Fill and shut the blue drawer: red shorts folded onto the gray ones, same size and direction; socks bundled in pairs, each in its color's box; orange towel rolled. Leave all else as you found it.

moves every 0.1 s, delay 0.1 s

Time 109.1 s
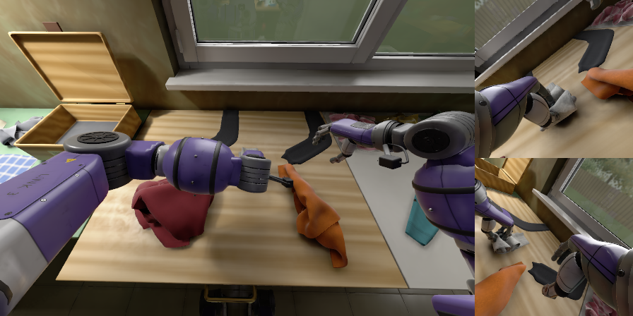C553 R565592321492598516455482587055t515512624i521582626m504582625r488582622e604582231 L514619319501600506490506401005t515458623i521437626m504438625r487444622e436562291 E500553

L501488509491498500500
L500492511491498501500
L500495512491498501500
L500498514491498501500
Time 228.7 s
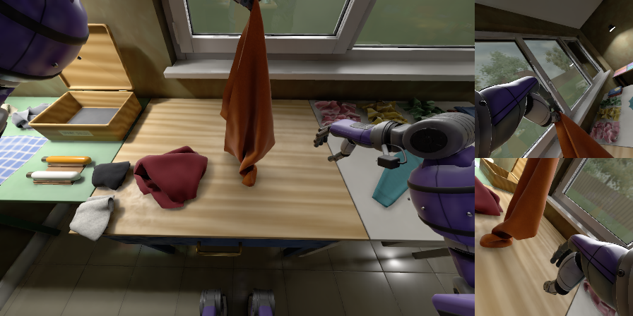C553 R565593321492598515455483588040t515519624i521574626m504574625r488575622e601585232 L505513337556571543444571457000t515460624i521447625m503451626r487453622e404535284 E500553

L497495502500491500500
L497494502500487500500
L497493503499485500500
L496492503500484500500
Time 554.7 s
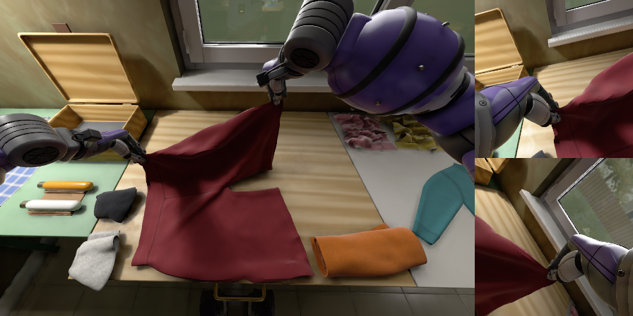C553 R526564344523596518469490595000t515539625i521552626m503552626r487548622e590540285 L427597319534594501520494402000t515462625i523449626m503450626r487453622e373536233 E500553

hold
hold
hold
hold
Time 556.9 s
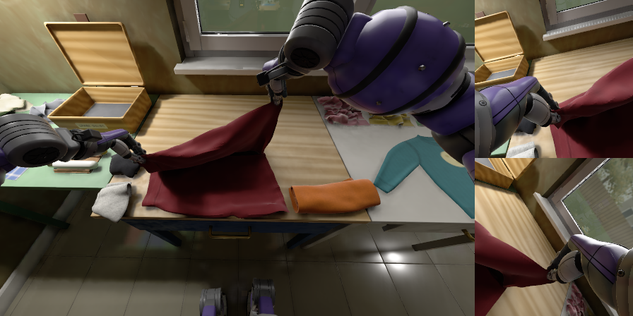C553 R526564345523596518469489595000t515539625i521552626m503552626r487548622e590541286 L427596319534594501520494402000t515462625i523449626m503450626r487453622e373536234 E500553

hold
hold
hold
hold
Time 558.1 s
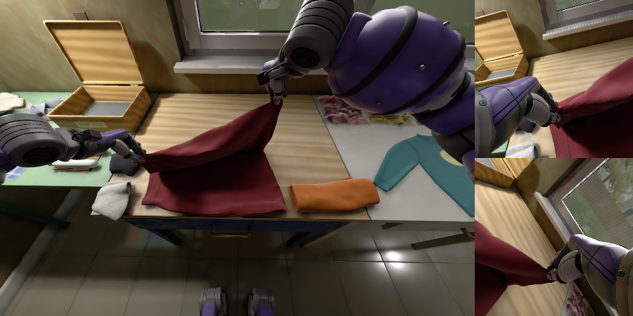C553 R526564344523596518469490595000t515539625i521552626m503552626r487548622e590540285 L427597319534594501520494402000t515462625i523449626m503450626r487453622e373536233 E500553

hold
hold
hold
hold
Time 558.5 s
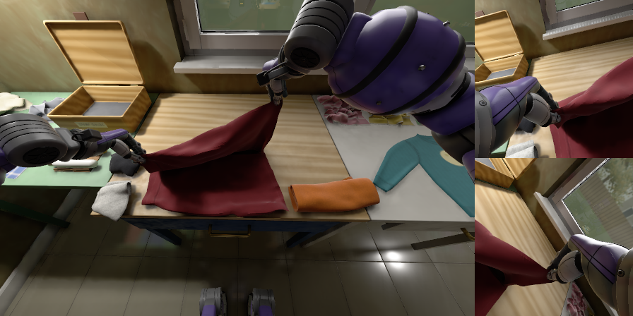C553 R526564344523596518469490595000t515539625i521552626m503552626r487548622e590540285 L427597319534594501520494402000t515462625i523449626m503450626r487453622e373536233 E500553

hold
hold
hold
hold
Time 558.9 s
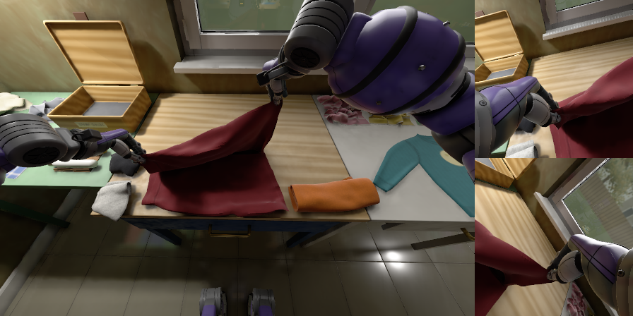C553 R526564344523596518469490595000t515539625i521552626m503552626r487548622e590540285 L427597319534594501520494402000t515462625i523449626m503450626r487453622e373536233 E500553

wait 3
R500500502 L500500502 B499500500
R500500505 L500500505 B496500500
R499500507 L500500507 B493500500
R499499507 L499499508 B491500500
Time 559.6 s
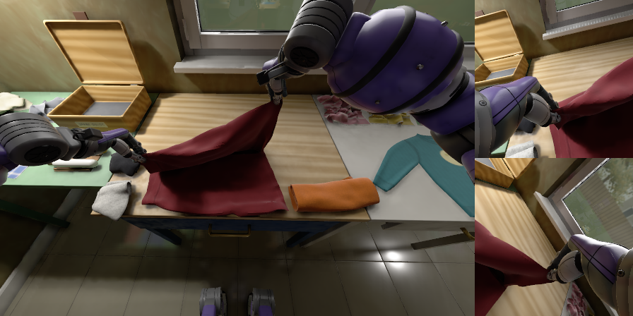C553 R526564345523596518469490595000t515539625i521552626m503552626r487548622e590540285 L427597320534594501520493402000t515462625i523449626m503450626r487453622e373536234 E500553

R500499509 L499499510 B490499500
R500499512 L499499512 B488499500
R500500514 L500500514 B486499500
R499499514 L499500514 B485499500
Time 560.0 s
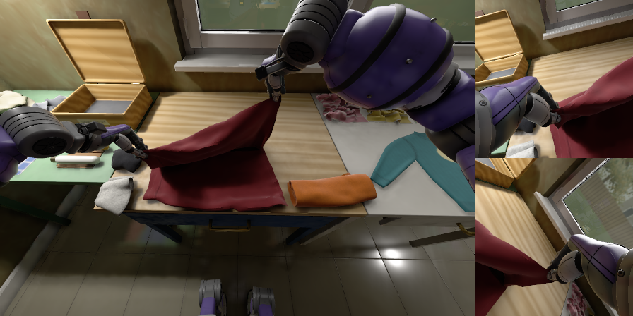C553 R526564350523596517469490595000t515539625i521552626m503552626r487548622e588540286 L427597325534594500519493402000t515462625i523449626m503450626r487453622e374539237 E500553

R499499515 L499500514 B485499500
R500500515 L500499515 B485500500
R500500515 L500500515 B486500500
R499500514 L499500514 B486499500
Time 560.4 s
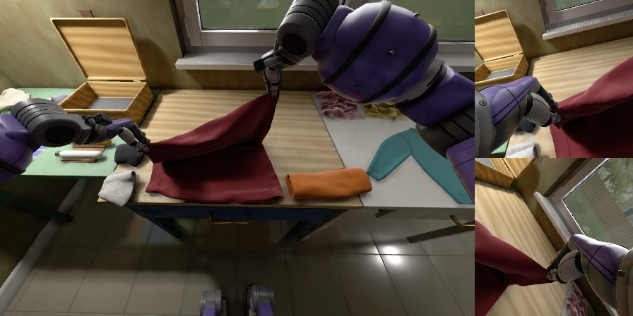C553 R525564356523596517469490595000t515539625i521552626m503552626r487548622e585540288 L426597331534594501519493402000t515462625i523449626m503450626r487453622e376543242 E500553

R499500513 L499500513 B487499500
R500500511 L500499511 B488499500
R499499509 L499499509 B491500500
R499500508 L499500508 B493500500
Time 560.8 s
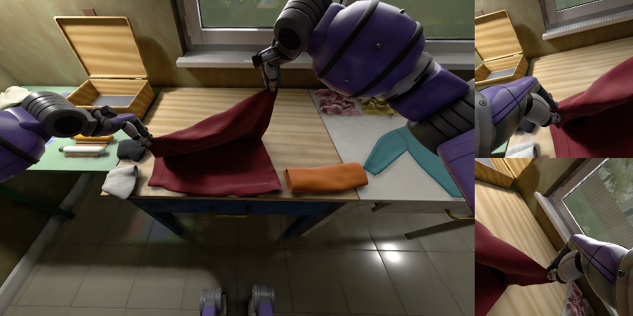C553 R525564362523596517469490595000t515539625i521552626m503552626r487548622e582540290 L426597337534594501519493402000t515462625i523449626m503450626r487453622e378546246 E500553

R500501506 L500501506 B495500500
hold
hold
hold
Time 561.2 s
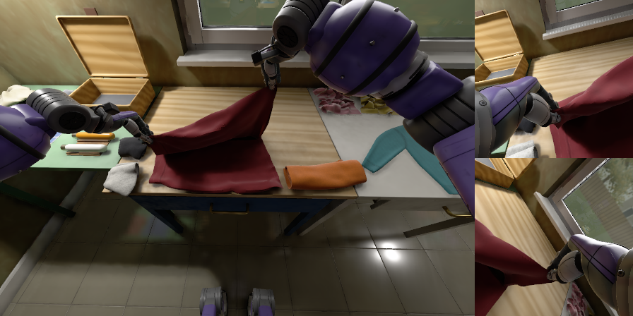C553 R525564364523596518469490595000t515539625i521552626m503552626r487548622e581540290 L426597339534594501519494402000t515462625i523449626m503450626r487453622e379547248 E500553

hold
hold
hold
hold
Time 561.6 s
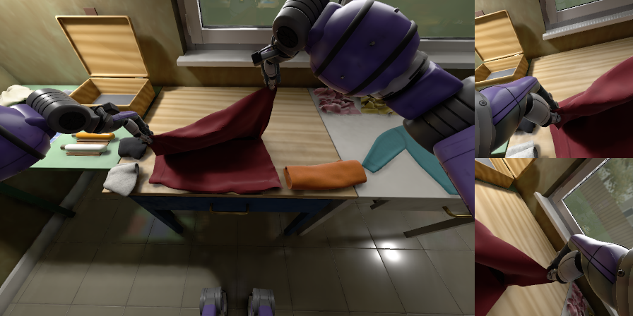C553 R525564364523596518469490595000t515539625i521552626m503552626r487548622e581540290 L426597339534594501520494402000t515462625i523449626m503450626r487453622e379547248 E500553

R502504494502500501500 L500502497503500501500
R504509486504501503500 L499504494505500503500
R507513480506502504500 L499505491508501504500
R508516477508502504500 L500506490510501504500
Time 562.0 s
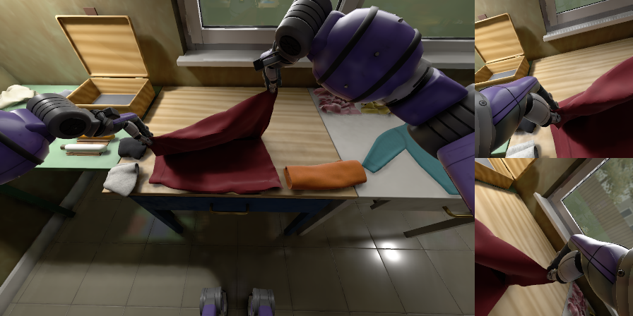C553 R526566361521596520470486594000t515539625i521552626m503552626r487548622e584542288 L426598338532595504520498402000t515462625i523449626m503450626r487453622e378546246 E500553

R507518476508502505500 L500507489510501504500
R507519475508502505500 L499508489510501504500
R507519476508502505500 L499508489510501504500
R506520477508502505500 L500508489510501505500
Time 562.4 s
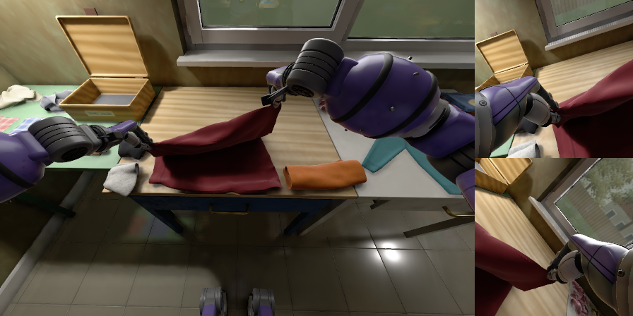C553 R529574351515594532475473593000t515539625i521552626m503552626r487548622e594550280 L425601334526595518518514403000t515462625i523449626m503450626r487453622e375544239 E500553

R506521476508502505500 L500508490510501505500
R505520477508502505500e515513478 L500508490510501504500
R505520478507502505500 L500509490509501504500
R504521478507502504500 L499509491508502504500
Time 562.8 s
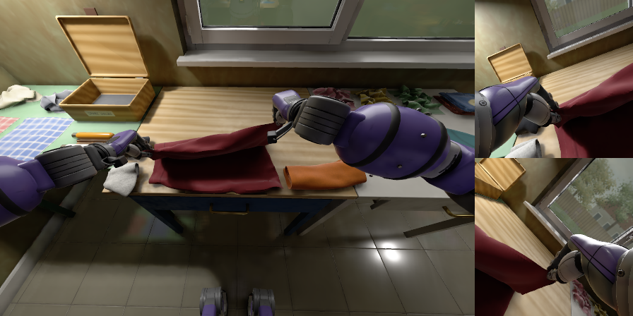C553 R531582342509590543480459589000t515539625i521552626m503552626r487548622e601557270 L425604330521592532515530406000t515462625i523449626m503450626r487453622e374544235 E500553

R504522478507502504500 L499509491508502504500
R504522479506503504500 L500509491508502503500
R503523479506503505500 L500510491508502503500
R503524479507503505500 L499510491508502503500
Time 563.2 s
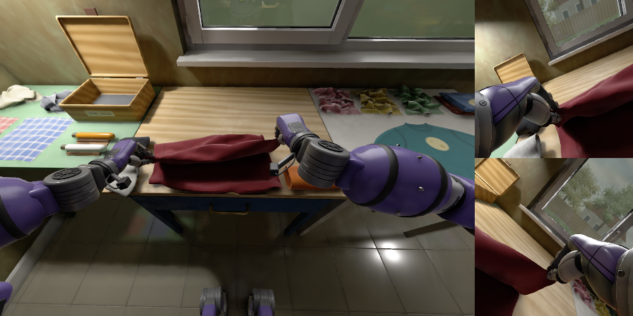C553 R533591333505585552486449585000t515539625i521552626m503552626r487548622e605564260 L425608326517589543510542410000t515462625i523448626m503450626r487453622e374545232 E500553

R503523480507502504500e503513481 L499509492508501503500
R503524480507502504500e502512482 L500510492508502504500
R503524481507503504500e500513482 L500510492508502504500
R502524481506503504500e498514483 L501510492508502503500
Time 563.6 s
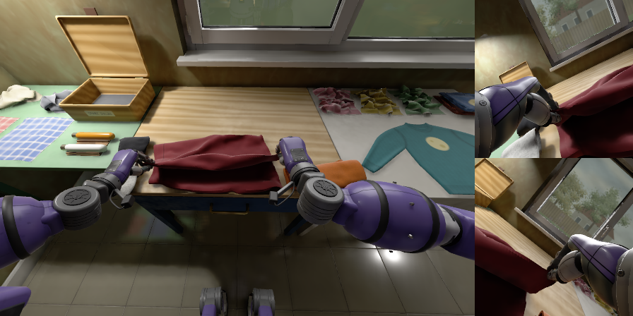C553 R534601324501580560493440580000t515539625i521552626m503552626r487548622e607570251 L425612323514584553506553415000t515462625i523448626m503451626r487453622e374547230 E500553

R501519485505502504500e498511487 L500508493506501502500
R501514490504502503500 L500506495504501502500
R500508494
R500503498
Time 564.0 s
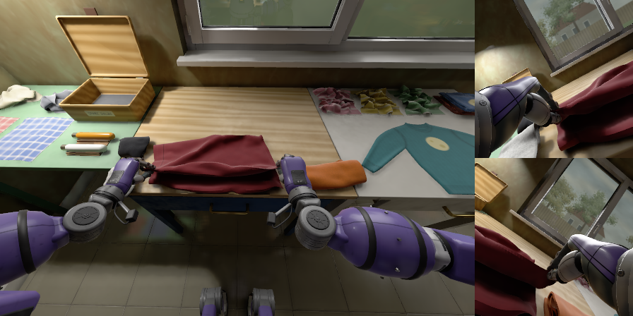C553 R534609317499575567499433575000t515539625i521552626m503551626r487548622e606575245 L425615320512579560502561421000t515462625i523448626m503451626r487453622e375550229 E500553

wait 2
L500500500
hold
R500500501
hold
R500500501
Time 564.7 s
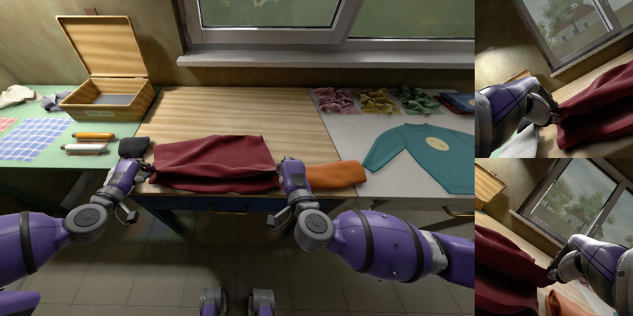C553 R534610317499574567500433574000t515539625i521552626m503551626r487548622e606575245 L425616320512579561501561421000t515462625i523448626m503451626r487453622e375550229 E500553

hold
hold
hold
R501502498503500500500 L499501499504500500500
R501504496507500501500 L499502497508500500500
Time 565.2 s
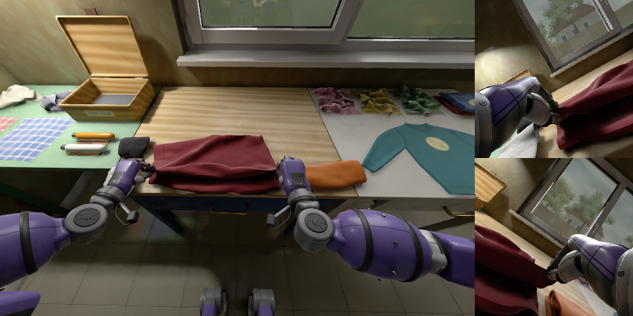C553 R534610317499574567500433574000t515539625i521552626m503551626r487548622e606575245 L425616320512579561501561421000t515462625i523448626m503451626r487453622e375550229 E500553

R502507494509501502500 L499502495510500500500
R502509493511501502500 L499503495512499501500
R502509493512501501500 L499503495513499501500
R502509493512501501500 L499503495513500500500
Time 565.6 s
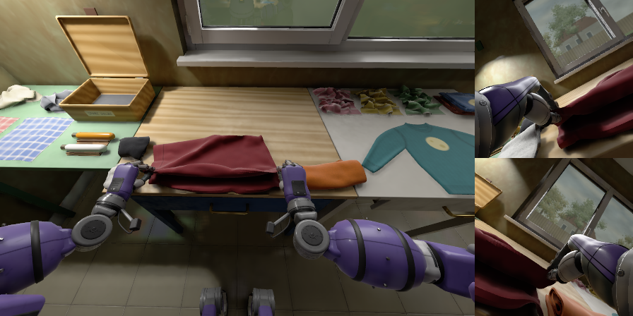C553 R535612315499565576502424565000t515539625i521552626m503551626r487548622e605578242 L424616319511569572501572431000t515462625i523448626m503451626r487453622e376555227 E500553

R502507494509501501500 L499503496510500500500
R502505495506500501500 L499503497508500501500
R501503498504500501500 L500501498
hold
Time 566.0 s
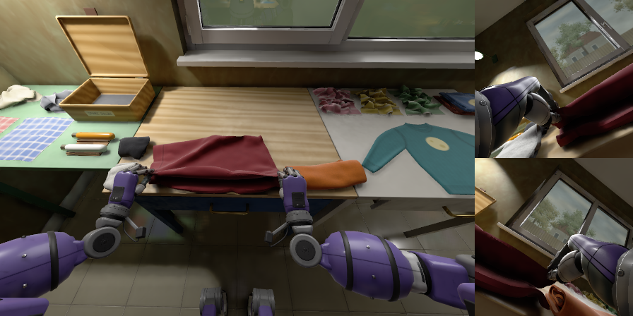C553 R536615313498554584503416554000t515539625i521551626m503551626r487548622e603581239 L424617318510557582501582443000t515462625i523448626m503451626r487453622e379561226 E500553

R500500500
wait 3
L499500500
hold
hold
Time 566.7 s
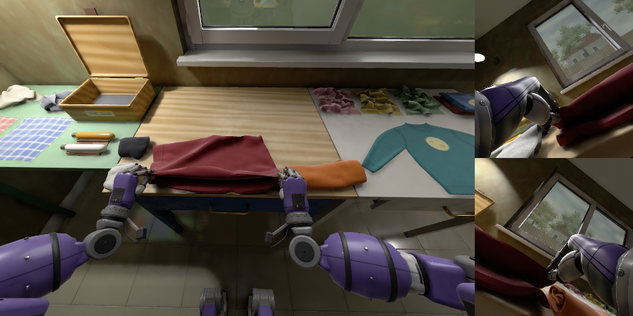C553 R536615313498553585504415553000t515539625i521551626m503551626r487548622e602582239 L424617318510556582500583444000t515462625i523448626m503451626r487453622e379561226 E500553

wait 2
R499504501497500500500 L500502501498500500500
R498507501493500500500 L501505502495500500500
R497507502492500500500 L502505502494500501500
R497508502492500500500e500498505 L502506502494501501500
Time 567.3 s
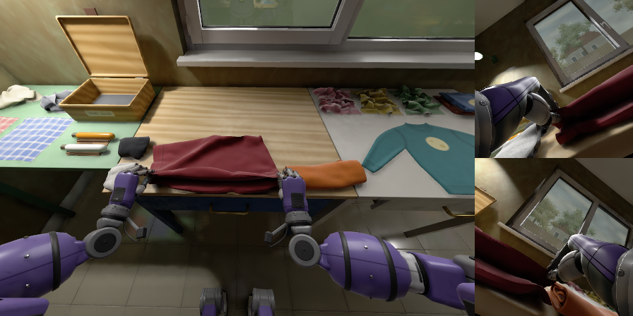C553 R535617313498557582504418557000t515539625i521551626m503551626r487548622e602582239 L424618318510559580500581441000t515462625i523448626m503451626r487453622e379561226 E500553

R497508502493500501500 L501506502494501501500
R497507502493500501500 L501506502494500501500
R499505500 L501503501
R500502500498500500500 L501501500499500500500
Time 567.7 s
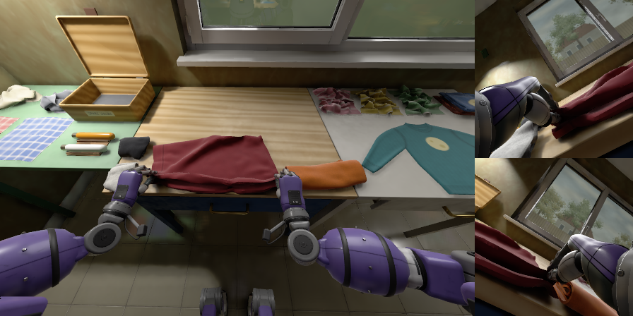C553 R534621314498566575505425566000t515539625i521552626m503551626r487548622e602582241 L425621319510566575499575434000t515462625i523448626m503451626r487453622e378560227 E500553

R500500500 L500500500
hold
hold
R500500499t502519493i499490496m501496498r500503501 L500499499499500500500t502481493i497510496m501504497r500496500
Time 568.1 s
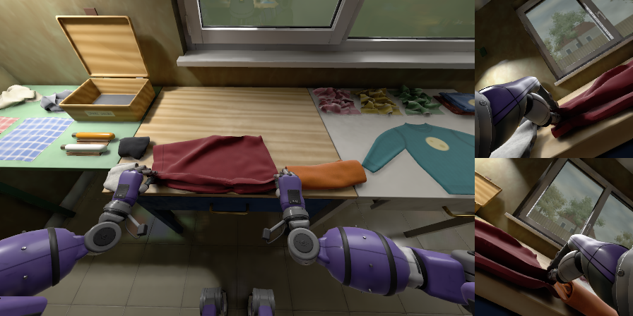C553 R534621314498567574505426567000t515539625i521552626m503551626r487548622e602581241 L425621319510567574499574433000t515462625i523448626m503451626r487453622e378560227 E500553

R500499498499499500500t501503497i500504499m501508499r500511501 L500498499498500500500t501497498i498496500m500491500r499486502
R500498498498499500500t500485500i500520501m501519500r499521502 L501498498498500500500t500514499i500482500m500479499r499478502
R500497498497500500500t500479500i500521499r500521501 L501498498498500501500t500519499i499479499m500478499r500481500
R500497498t500481500i500517499m500514500r501512499 L500498498498501501500t500519500i499483499r502490498
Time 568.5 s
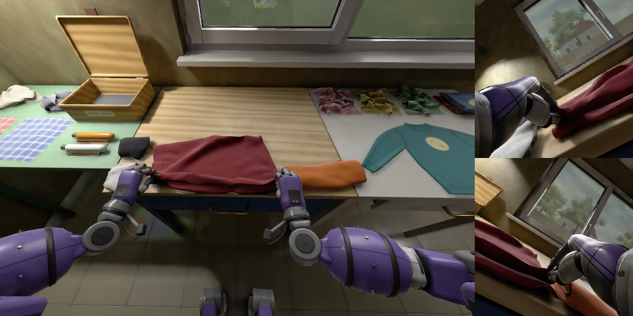C553 R534621313497568573504427568007t515537624i521558626m504560625r487559623e603581241 L425621318510568573499573432007t515464624i522442626m503441626r486440623e378559227 E500553

R500497498498500500500t500491499i500507499r501507498 L500497498498501500500t500509500r501492498
R500498499498500500500t500498500i500502500r500504499 L500498499498500500500
L500499499
Lt500499500
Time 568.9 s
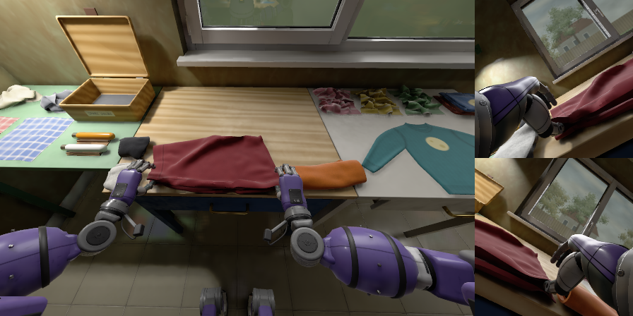C553 R534620312497570571504429571040t515519624i521575625m504574625r487574622e603580240 L425620317509570570498571429041t515481624i521426625m504426625r487426621e377557227 E500553

L500500500
hold
R500499499499500500500 L500499499
R500495496497500500500 L501495495497500500500
R499491492496500500500 L502491491495500500500
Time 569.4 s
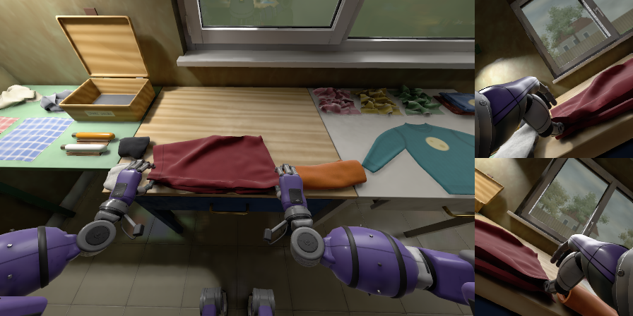C553 R534620312497571570504430571040t515519625i521575625m504574625r487574622e603580240 L425619317509571570498571429040t515480624i521425625m504426625r487425621e377556227 E500553

R498489491495499500500 L503489490495500500500
R498489491495499500500 L503490490495500500500
R499489491495500500500 L503490491495500501500
R499491492495500500500 L502491492495500501500
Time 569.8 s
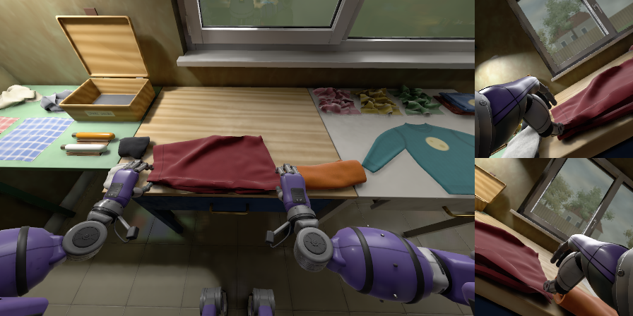C553 R533615308497576565504435576040t515519625i521575625m504574625r487574622e606578240 L426615313509576565498565424040t515480624i521425625m504426625r487425621e375549226 E500553

L501495495
hold
R500500500 L500500500
hold
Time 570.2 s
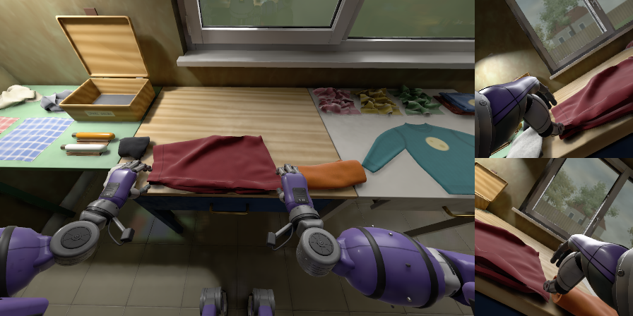C553 R533613306497579562504438579040t515519625i521575625m504574625r487574622e606577240 L427613310509579561497562421040t515480624i521425625m504426625r487425621e374545226 E500553

R503500499501500500500t500502500i500498500m500498500r500499500 L501497499499500500500
R512499495504500499500r500498500 L503491496496499501500
R521498490506500498500e514485490 L506484494494498502500
R523497488507500498500 L507482492493497503500
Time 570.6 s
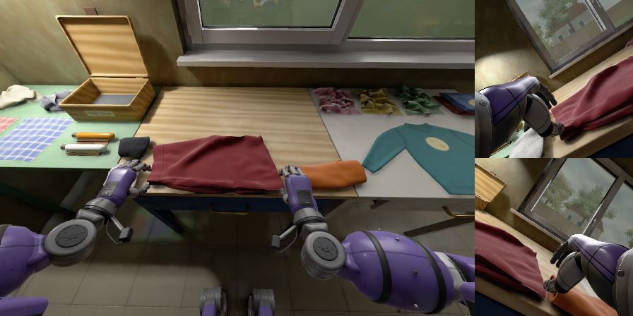C553 R537613305497576565503435576037t515521625i521573625m504573625r487573622e608575238 L427610309507581558497558419040t515480624i521425625m504426625r487425621e373543226 E500553

R523497489508501498500 L507482492492497503500
R523498489508501498500 L507483492492498502500
R521498490507500498500 L506485493493498502500
R512498495 L503492496
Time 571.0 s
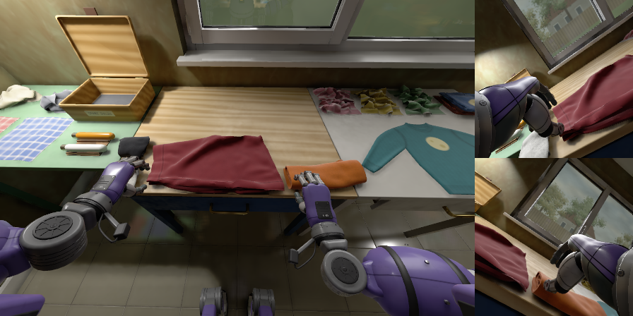C553 R547611300500568573501427568036t515521625i521573625m504572625r487573622e614568232 L430603305502587549499549413040t515480624i521425625m504426625r487425621e372536227 E500553

R504500499
hold
hold
hold
B499503500
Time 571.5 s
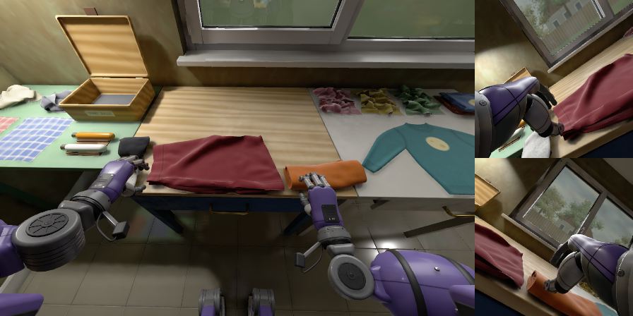C553 R549611299500567574501426567036t515521625i521573625m504572625r487573622e615566231 L431602304501588547499547412040t515480624i521425625m504426625r487425621e372535227 E500553

B496507500
B493511500
R498499499 B491515500
B489519500
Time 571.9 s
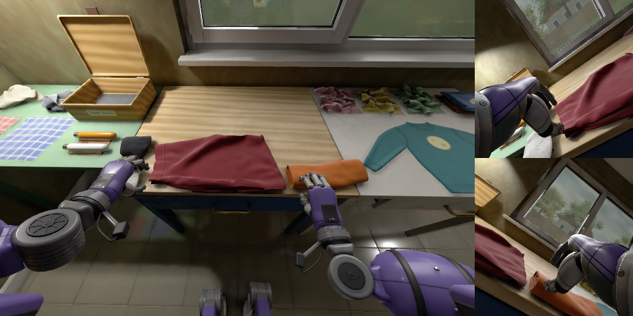C553 R549611299500567574501426567036t515521625i521573625m504572625r487573622e615566230 L430602304501588547499547412040t515480624i521425625m504426625r487425621e372535227 E500553

B487523500
B485526500
B483528500
B482530499
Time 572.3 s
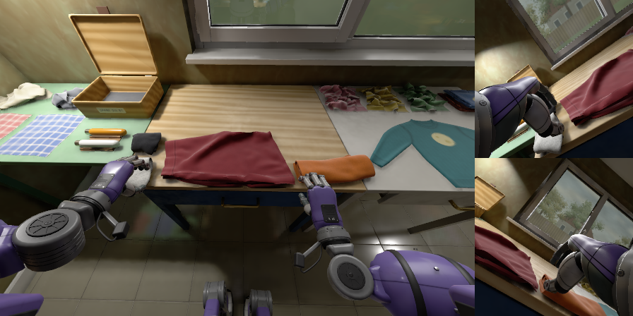C553 R548611299500567574501426567036t515521625i521573625m504572625r487573622e615566231 L430602304501588547499547412040t515480624i521425625m504426625r487425621e372535227 E500553

B481533499
B480535500
B479537500
B478537500
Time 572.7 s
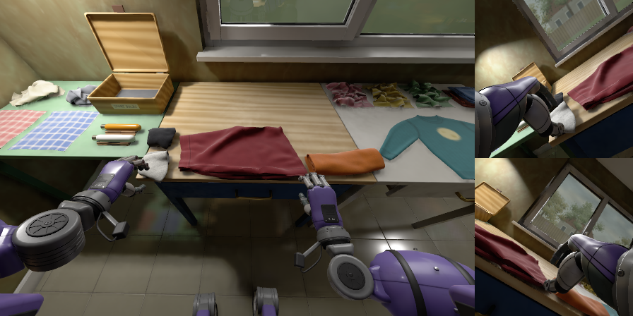C553 R548611299500567574501426567036t515521625i521573625m504572625r487573622e615566231 L430602304501588547499547412040t515480624i521425625m504426625r487425621e372535227 E500553

B477538500
B478538500
B479537499
B479536499
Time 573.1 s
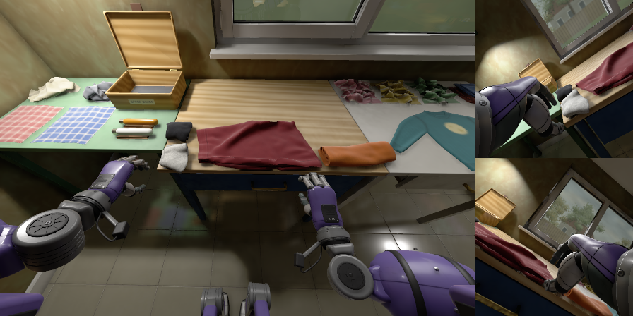C553 R549611299500567574501426567036t515521625i521573625m504572625r487573622e615566231 L431602305501588547499547412040t515480624i521425625m504426625r487425621e372535227 E500553

B480534500
B481533500
B482531500
B483528500
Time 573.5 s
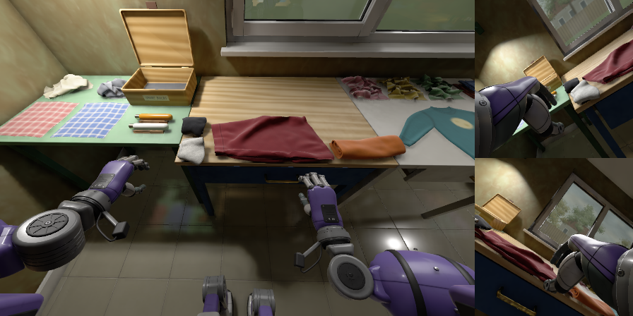C553 R549611299500567574501426567036t515521625i521573625m504572625r487573622e615566231 L431602305501588547499547412040t515480624i521425625m504426625r487425621e372535227 E500553

B486524500
B488521500
B490517500
B492514500
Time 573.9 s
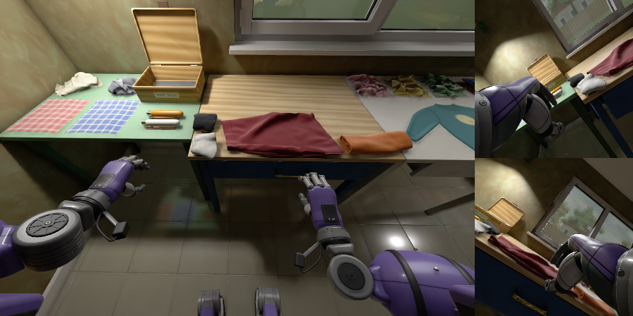C553 R549611299500567574501426567036t515521625i521573625m504572625r487573622e615566231 L431602305501588547499547412040t515480624i521425625m504426625r487425621e372535227 E500553

B494510500
B497506500
hold
hold
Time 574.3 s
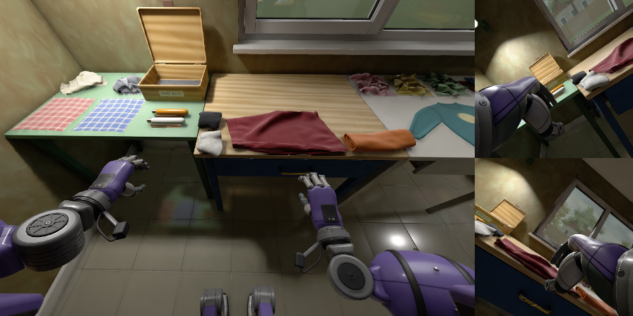C553 R549611299501567574501426567036t515521625i521573625m504572625r487573622e616566231 L431602305501588547499547412040t515480624i521425625m504426625r487425621e373535227 E500553

hold
hold
hold
hold
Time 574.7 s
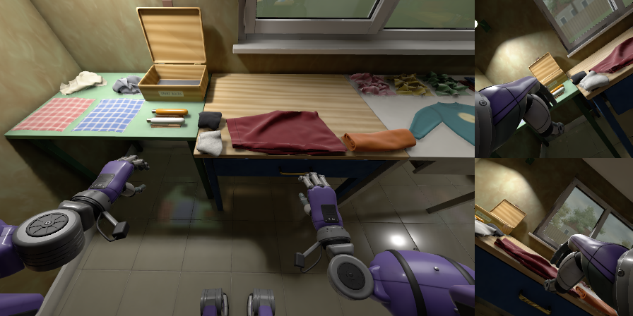C553 R548611299500567574501426567036t515521625i521573625m504572625r487573622e615566231 L431602304501588547499547412040t515480624i521425625m504426625r487425621e372535227 E500553

hold
R507507505501500500500
R514516511502500500500
R519523517503500500500
